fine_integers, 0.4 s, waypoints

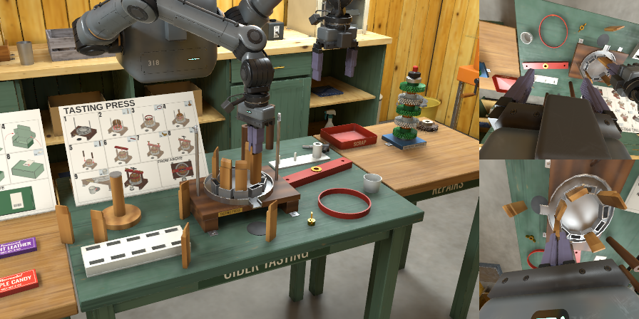R 506 92 990, 1 0 -100, -95 -31 -1, 6. L 517 315 1175, 0 0 -100, 0 -100 0, 94. Base. Camera 1594 -433 1518, -83 36 -42, 40 92 1
50558,9247,98950,-25379,18378,-61,592,51745,31501,117494,31402,8,5,9400,0,0,0

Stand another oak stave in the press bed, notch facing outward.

50689,9067,96898,-25374,18390,-63,0,51746,31500,117497,31402,8,5,9400,0,1,0
